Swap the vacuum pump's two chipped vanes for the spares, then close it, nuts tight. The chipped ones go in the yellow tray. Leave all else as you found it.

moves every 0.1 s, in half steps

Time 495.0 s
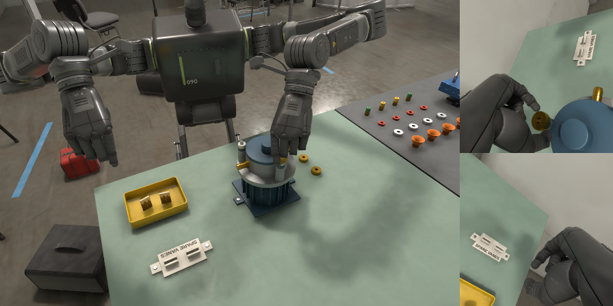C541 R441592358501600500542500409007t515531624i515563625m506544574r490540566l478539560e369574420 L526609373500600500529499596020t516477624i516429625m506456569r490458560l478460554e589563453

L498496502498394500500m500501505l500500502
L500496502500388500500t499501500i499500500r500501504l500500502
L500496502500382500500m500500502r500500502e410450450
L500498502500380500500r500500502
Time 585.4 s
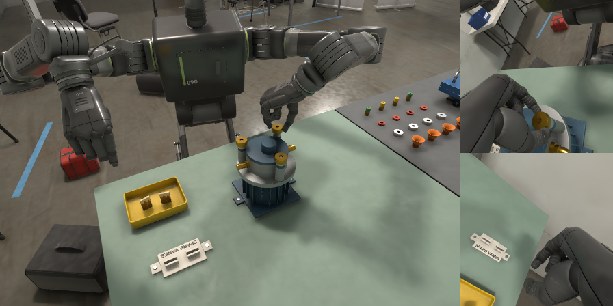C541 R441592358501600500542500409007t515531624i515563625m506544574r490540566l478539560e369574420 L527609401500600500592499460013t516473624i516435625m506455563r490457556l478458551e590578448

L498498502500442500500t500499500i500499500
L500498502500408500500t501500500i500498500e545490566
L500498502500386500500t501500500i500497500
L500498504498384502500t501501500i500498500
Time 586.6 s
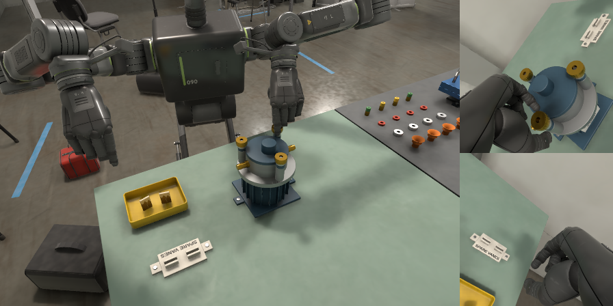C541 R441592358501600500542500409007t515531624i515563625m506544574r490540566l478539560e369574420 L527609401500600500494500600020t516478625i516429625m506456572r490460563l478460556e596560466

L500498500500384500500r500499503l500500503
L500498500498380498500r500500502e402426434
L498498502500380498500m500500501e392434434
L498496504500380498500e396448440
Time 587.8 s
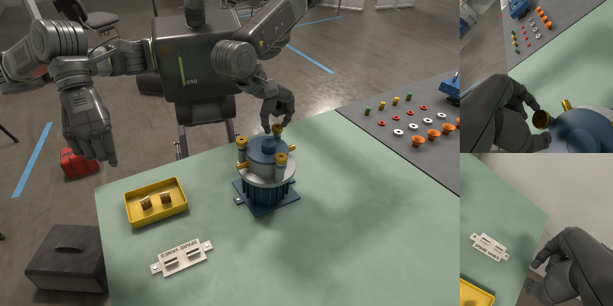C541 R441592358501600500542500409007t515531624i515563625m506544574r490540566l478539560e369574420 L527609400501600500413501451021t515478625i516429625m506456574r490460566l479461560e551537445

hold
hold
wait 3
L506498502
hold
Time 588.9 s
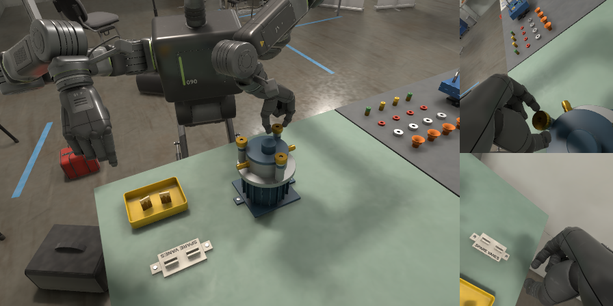C541 R441592358501600500542500409007t515531624i515563625m506544574r490540566l478539560e369574420 L527609401501600500412501452018t515476625i515430626m507456574r490460566l479461560e552537445

L502498502500510500500t500489500i500511500
L502498502500518500500t501494499i501506499m500500499
L502498502500552500500t501491497i502508497m500500497r500499498l500499498
L502500502500590500500t501487496i502512496r500500497l501500497e531488529
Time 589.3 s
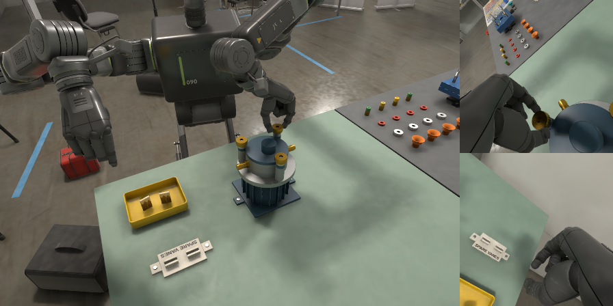C541 R441592358501600500542500409007t515531624i515563625m506544574r490540566l478539560e369574420 L527609400501600500403501474012t515472625i515433626m507456572r490459565l479461558e553536446

L502498502500612500500m500500497r500500497l501500497
L502498502500618500500t501487497i502513497m500500497r500500497l501500497
L502498502500616500500m500500497r500500497e580508547
L502498502500618500500i502512497m500500497r500500497l500500498e602536544
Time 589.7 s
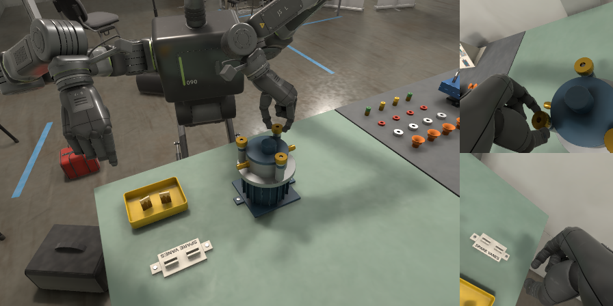C541 R441592358501600500542500409007t515531624i515563625m506544574r490540566l478539560e369574420 L527609401501600500414501551012t515472625i515434626m507456569r490460561l479461555e566536454

L500498502500620500500m500500497r500500497l500500498
L502498500500618500500
L500498502500616500500m500500497r500499498l500499498
L500498502500616500500e592574560
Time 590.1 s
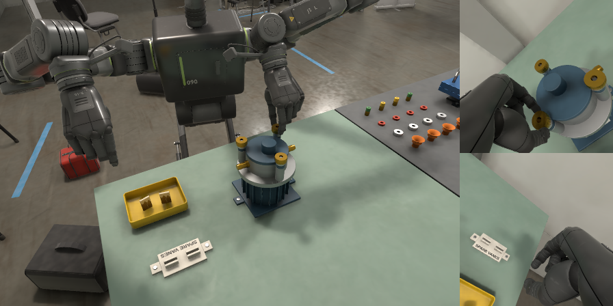C541 R441592358501600500542500409007t515531624i515563625m506544574r490540566l478539560e369574420 L527609401501600500477500597012t515472625i515434626m507456565r490460558l479460552e587548464

L500498502500612500500
L500498502500608500500m500499498r500499499l500499499
L500498502500604500500
L500498502500602500500
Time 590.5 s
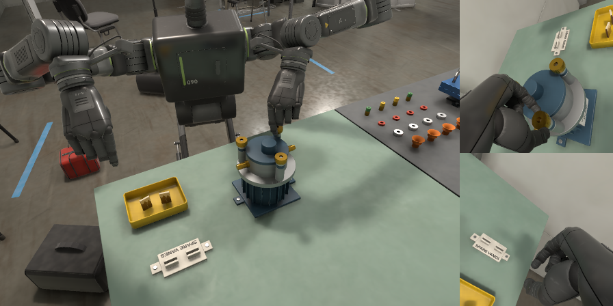C541 R441592358501600500542500409007t515531624i515563625m506544574r490540566l478539560e369574420 L528609401501600500547499588013t515472625i515434626m507455563r490459557l478459551e599561472

L498498500500600500500r499499499l500499499e521574481
L498498500500606500500e508584452
L500498502502612500500
L500498502502616500500
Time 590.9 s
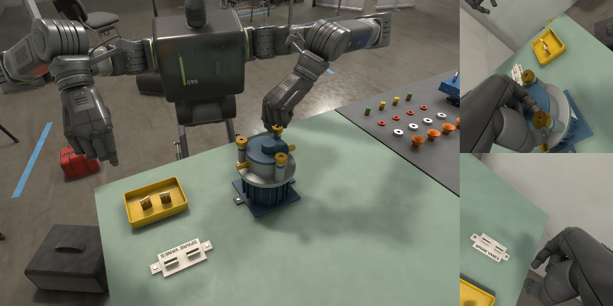C541 R441592358501600500542500409007t515531624i515563625m506544574r490540566l478539560e369574420 L528609400501600500594499535013t516472625i515433626m507455563r490458556l478458551e601575465

L498498502500620500500
L498498502500620500500e449512418
L498498504500606500500
L498498504502566498500
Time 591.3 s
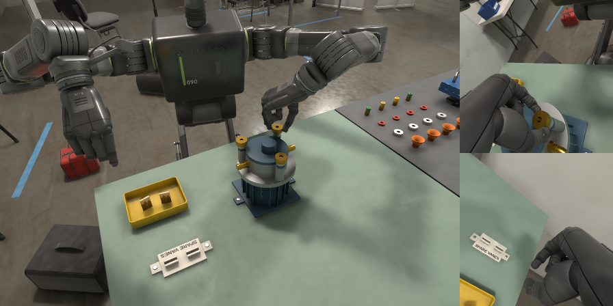C541 R441592358501600500542500409007t515531624i515563625m506544574r490540566l478539560e369574420 L528609400500600499593500462013t516472625i515434626m507455563r490458556l478458551e592579450

L498498504502526498500
L500498504500506498500
hold
hold
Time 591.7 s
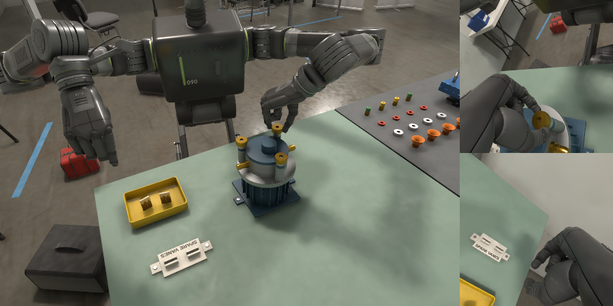C541 R441592358501600500542500409007t515531624i515563625m506544574r490540566l478539560e369574420 L528609400500600500590500457013t515472625i515434626m507455563r490458556l478458551e590579448

L500498502500492498500t500488496i501511497r500499500
L500498502500478498500t500495499i500505499
L500498502500442500500t501500500i500499500r500501500e530492541
L500498502498408500500t500501500r500501500
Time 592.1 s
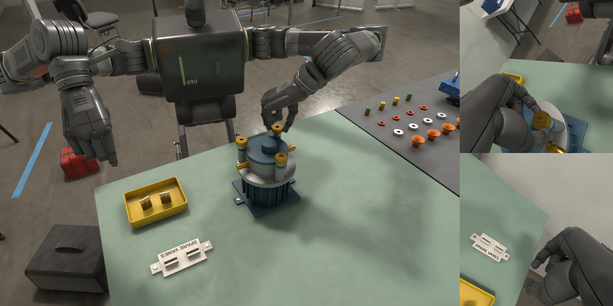C541 R441592358501600500542500409007t515531624i515563625m506544574r490540566l478539560e369574420 L527609400501600500598499481015t515473625i515433626m507455563r490458556l478458551e593578451

L502498504498386500500t501501500i500498500
L500498504498382500500t501502500i500498500e543480578
L500496504498388502500t501503500i501496500
L498498502498392502500t500505500i500496500m500501505r500500503l501502504e514460553
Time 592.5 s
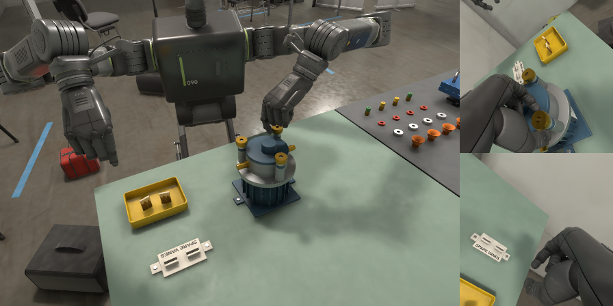C541 R441592358501600500542500409007t515531624i515563625m506544574r490540566l478539560e369574420 L528609401501600500583499555019t516476625i516429626m507455563r490458556l478458551e601575465

L498496502498398502500t500503500i500499500m500501506r500501504l500501503
L498496502498400500500m500500506r500501507l501502505
L500498502500400500500m499500506l500501503
L498498500500396500500m499500505r500501505e469444477
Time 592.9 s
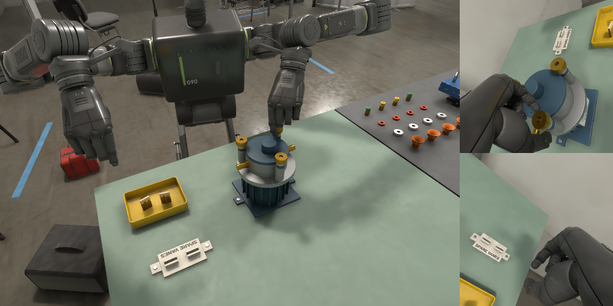C541 R441592358501600500542500409007t515531624i515563625m506544574r490540566l478539560e369574420 L528609401501600500530499595021t515478625i515429626m506456571r490459564l478460556e600567469

L498498500498392500500m500500502r500500502l500500502
L498498502498386500500m500500502r500500502
L500498502498384500500e420432435
L500498502500382500500l501500502e404424436
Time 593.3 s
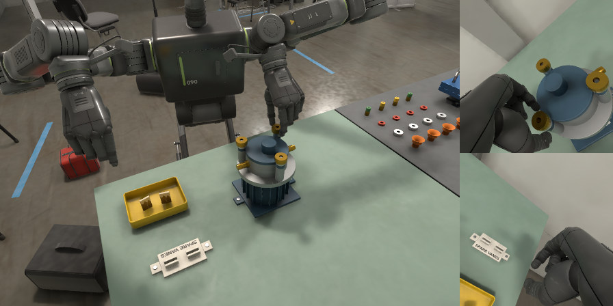C541 R441592358501600500542500409007t515531624i515563625m506544574r490540566l478539560e369574420 L527609400500600500464500593021t515478625i515429626m506456574r490460566l478460558e589555460

L500496502500382498500
L500498504502380498500e396450438
L500500504502380498500e394452450
L500498502502380500500e391448466
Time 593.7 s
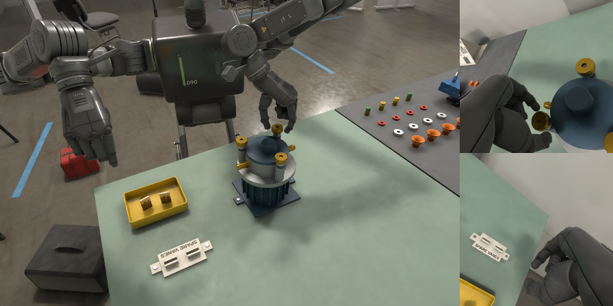C541 R441592357501600500542500409007t515531624i515563625m506544574r490540566l478539560e369574420 L528609400500600500404501530021t515478625i515429626m506456574r490460566l479461559e570543450

L500496502500380500500e403462470
L500496504500382500500e417478475
L500498504500394500500e435490477
L500498502500432500500
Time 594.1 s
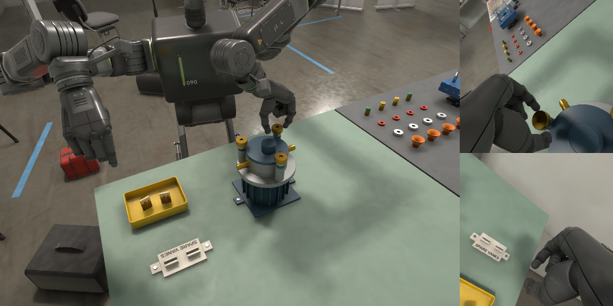C541 R440592358501600500542500409007t515531624i515563625m506544574r490540566l478539560e369574420 L527609400501600500410501456021t515478625i515429626m506456574r490460566l479461559e553537445

L502498502500472500500
hold
hold
Lt500497500i500501500
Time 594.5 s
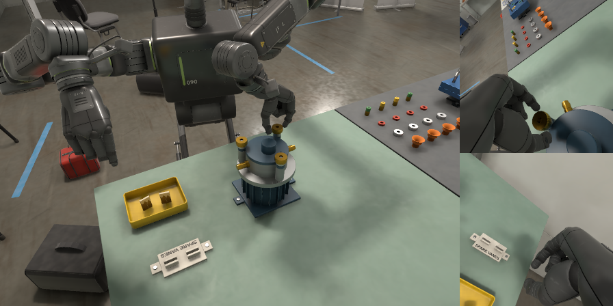C541 R441592358501600500542500409007t515531624i515563625m506544574r490540566l478539560e369574420 L527609401501600500413501451021t515478625i515429626m506456574r490460566l479461559e552537444

L500498500500504500500t500492500i500507500
L500498500500506500500t499488500i500512500
L502498502500510500500t500494499i500506499r500500499
L502498504500518500500t501492497i501509497m500500497r500500497l500500498
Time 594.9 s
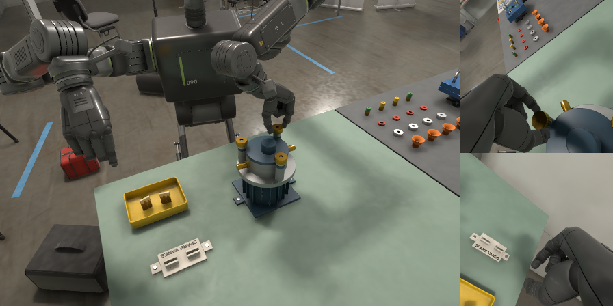C541 R441592358501600500542500409007t515531624i515563625m506544574r490540566l478539560e369574420 L527609400501600500411501455013t515473625i515433626m506456574r490460566l479461559e552537445

L502498504500552502500t501489496i502512496
L502498502500588500500m500500497r500500497l501500497e533488529
L502498502500612500500t500487497i502512497m500500497r500500497
L502498502500618500500t499491498i501508498m500500497r500500497l501499498
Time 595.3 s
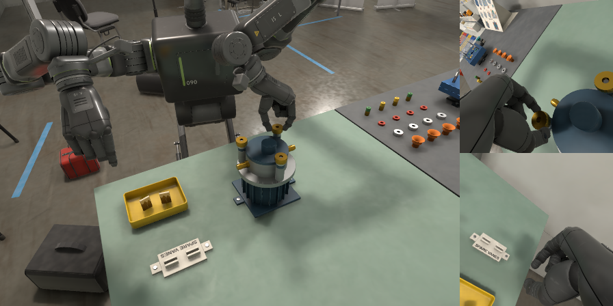C541 R441592358501600500542500409007t515531624i515563625m506544574r490540566l478539560e369574420 L527609400501600500400501503012t516472624i515433625m506456570r490460562l479460556e558536449

L502496502500618500500t499490498i501510498m500500497r500500497l500500498e580506549
L502498502500618500500t499489497i501511497m500500497r500500497l500500498
L500498502500618500500t500487497i502512497m500500497l500500498e598532558
L502498502500618500500m500500497r500499497l500499498
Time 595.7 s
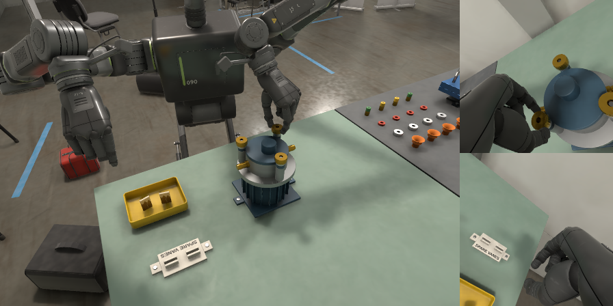C541 R441592358501600500542500409007t515531624i515563625m506544574r490540566l478539560e369574420 L527609400501600500433500575012t516472625i515434625m506456566r490460559l479460554e575539459

L502498502500618500500m500500497l500499498e602564562
L502498502500618500500t500491498i501508498m500499498
L500498502500610500500t500490498i501509498r500499499l500499499
L500498502500602502500t500488497i501510497m500499499e559568536
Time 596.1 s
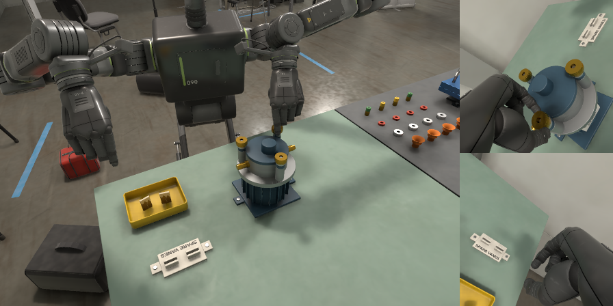C541 R441592358501600500542500409007t515531624i515563625m506544574r490540566l478539560e369574420 L527609401501600500514500599013t516472625i515434626m506455563r490459557l478459551e594553470

L500498500502598502500t500487497i502512497r500498499
L500498500500596500500e532570499
L500498500500598500500e525584477
L500498500500600500500i501511497e516596457
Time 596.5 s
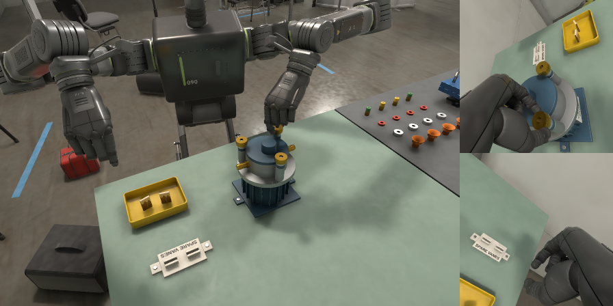C541 R441592358501600500542500409007t515531624i515563625m506544574r490540566l478539560e369574420 L527609400501600500566500575013t516472625i516434625m506455563r490457556l478458551e601566471

L500498502502604500500
L500498502502612500500
L498498502502616500500
L498498502502620500500t497488496i502512497
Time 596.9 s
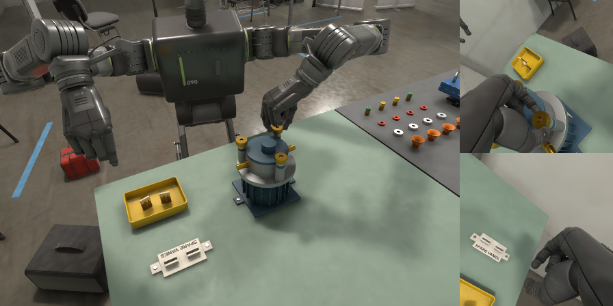C541 R441592358501600500542500409007t515531624i515563625m506544574r490540566l478539560e369574420 L528609400501600499600499502012t517472625i515434625m506455563r490457556l478458551e598577459

L498498502502616500500
L498498502502580500500e452502436
hold
L498496504500508498500
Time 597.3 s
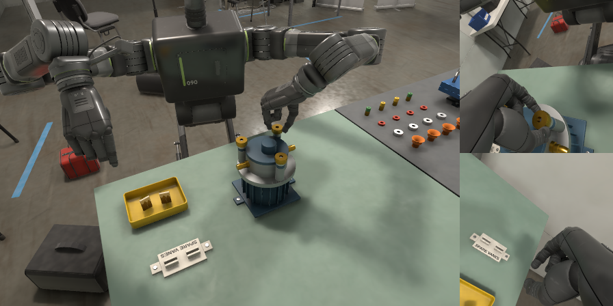C541 R441592358501600500542500409007t515531624i515563625m506544574r490540566l478539560e369574420 L528609400500600499591500458012t516472624i515433625m506455563r490457556l478458551e591579448

hold
Lt498490497i502511497
L498498502502498498500t499494499i501506499
L500498502502490500500t500499500i500501500
